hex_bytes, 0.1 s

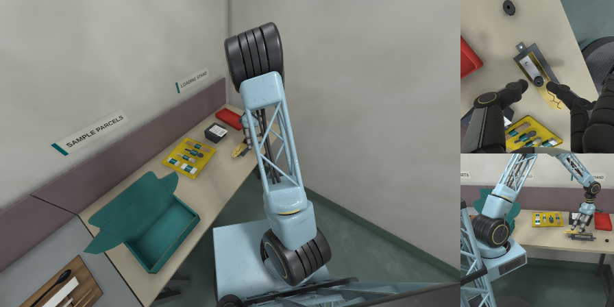R 111 706 739, -1 100 0, 30 1 -95, 35, tips 0 -30 176, 30 125 157, 0 28 178, -30 122 160. Camera 819, 0 77 64, 100 0 0

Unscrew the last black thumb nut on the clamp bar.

7EA8158678017FE95FC36800800800800800800800800800800800800
